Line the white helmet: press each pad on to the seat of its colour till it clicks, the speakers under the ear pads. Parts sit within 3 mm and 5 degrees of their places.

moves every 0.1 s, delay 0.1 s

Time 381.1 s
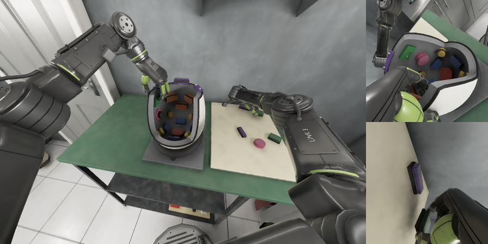C543 R611610396567565464549499587019t516523624i514571625m506544565r490541557l479540552e580554319 L472561358484597518405481523030t515478624i523433625m506433625r490460566l479461560e427533295

R499497498t500517496i501483496m500501499 Lt507449473r500500497
R497490498499499500500t501518495i502481495r499501499 L500500497501501500500t507449472i495530488m498527487r500500497l501499497
R493481497498497501500t502524494i503476493r499502499 L500500496502502500500
R483475495497492503500t502526492i504473491e511480495 L500501496503502500500t506448471r500500497
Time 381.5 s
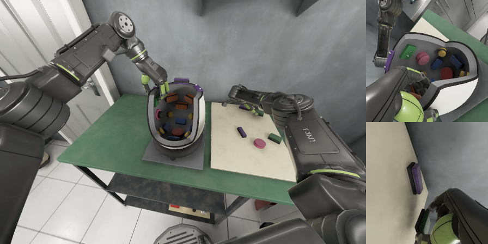C543 R611609395567565464548499587021t515522624i515571625m506545563r490542556l478541551e581553319 L472561357485597518404481523027t516476624i528433625m508435625r490460562l479461556e427533294

R472474493494486505500t503530490i504469489e515475492 L501502497503503500500r500500497l500500498
R462471491493480506500e519474488 L501502497503503500500
R455467490493476506500t503531490e518474487 Lt506447470m496524486r500499497l500500498
R451465488494473505500 L502502498
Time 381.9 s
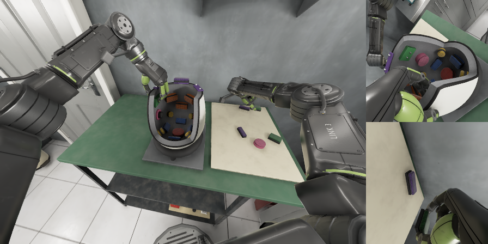C543 R600598394569567473529508595020t515523624i517571625m506545563r490543556l478541551e589542315 L472561357487597522405481525027t516477624i527434625m509436625r490460559l479460553e425534295

R449465487496472504500
R450465486498472503500t504529491i501471490 Lt507447470r499499499l500499499
R452466486499473501500t504527492i501472491
R455468486500474499500t504526492i502474491e506486491
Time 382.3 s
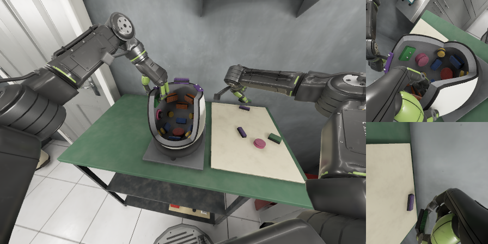C543 R578583390572569500487515598020t514523624i517571625m506545563r490543556l478541551e597534309 L472561357487597522405481525027t517477624i527434625m509436625r490459557l479460552e425534295

R457469485501475498500t503523493i504477493e503484492 Lr500499499l500499499
R456468484502475497500t502520495i503480495
R453467482503473496500t501519495i503481495
R453466480504473493500
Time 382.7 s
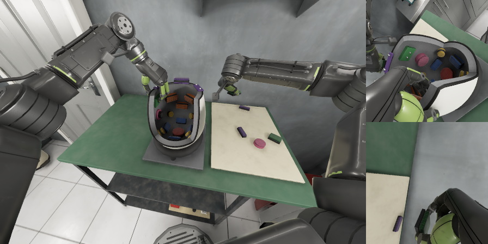C543 R559569385569566529450514586021t516522624i514571625m506545563r490543556l478541551e599527305 L472561357487597522405481525027t517477624i528434625m509436625r490458556l478458551e425534295

R454467479504474491500t501518496i503482496
R455471478504475490500t501520495i503480495e492484499
R459474478504476488500t501523494i503477494e490483499
R464479479504478486500e488484500
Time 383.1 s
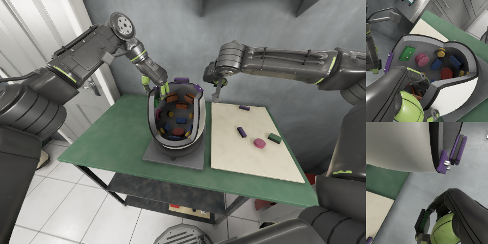C543 R538555377559554559422519560021t516522624i515571625m506545563r490543556l478541551e597522304 L472561357487597522405481525027t517477624i527434625m509436625r490458556l478458551e425534295

R467483479503480485500
R469487478502481481500t501522494i504478494
R469490477501481478500t501520495i504480495
R472495477499482475500t501518496i503481495
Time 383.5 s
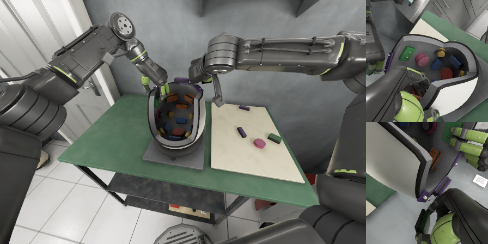C543 R522547368549537579414538535021t515522624i514571625m506545563r490543556l478541551e591515304 L472561357487597522405481525027t517477624i527434625m509436625r490458556l478458551e425534295

R475500478498483472500i502482495e472480501
R481505480497485471500t501519495i502480494e470481501
R485509481495488471500t501520495e469484502
R489513482493490470500e465487503
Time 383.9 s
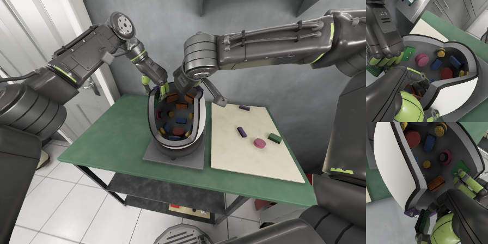C543 R511546360539521590431571513021t515522624i515571625m506545563r490543556l478541551e580506304 L472561358487597522405482525027t517477624i527434625m509436625r490458556l478458551e426534295

R490516484493492469500t502524494i503478494e461489504
R491518485492495469500t502524493i503477493 Lt507446469i492529487m496524487r500499500
R491521487491499469500
R492522490491505470500t502523494i504478494
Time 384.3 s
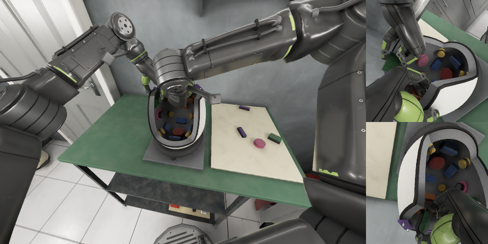C543 R506554353536513592471596497021t515522624i515571625m506545563r490543556l478541551e563501306 L472561358487597522405481525027t517477624i527434625m509436625r490458556l478458551e426534295

R495522492492511472500i504478494 L502503499
R498520493495516476500t501522494i503479494 L502503499502501501500
R501516495498519480500
R502511496501518485500e465526507
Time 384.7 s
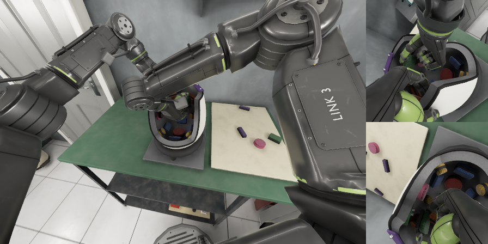C543 R504563349554505584512598486021t515522624i515571625m506545563r490543556l478541551e539505309 L473561357487597522405482525027t517477624i526435625m509436625r490457556l478458551e426534295

R503506497503516489500e479528510
R505502498503512493500t502521495e488521508
R505499499502508496500t502520495i504480495e493512504
R503498499501504498500
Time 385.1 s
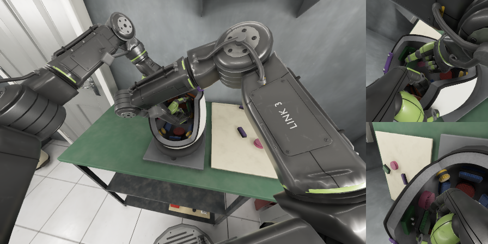C543 R505566347572492569526595484021t514522624i514571625m506545563r490543556l478541551e528515312 L473561357487597523405482525027t517477624i526435625m509436625r490457556l478458551e426534295

hold
R502499499501500500500
Rt503523494i502478493
Rt503524494i502477493
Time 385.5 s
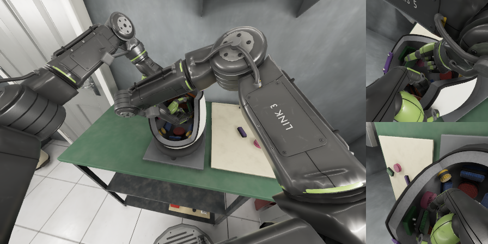C543 R506565347575490566527595484021t514522624i516571626m506545563r490543556l478541551e527516313 L473561357487597523405482525027t517477624i526435625m509436625r490457556l478458551e425534295

Rt503524493i502476492
Rt502525493
R502500500t503525493
R504501501
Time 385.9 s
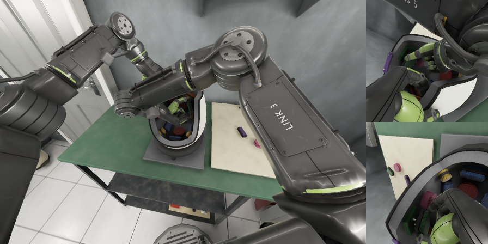C543 R506565347575490566527595484021t515522624i515571625m506545563r490543556l478541551e527516313 L473561357487597523405482525027t517477624i526435625m509436625r490457556l478458551e425534295

L502502500
Rt502524493i503478493
hold
hold
R501499498502500500500 Lt508446469
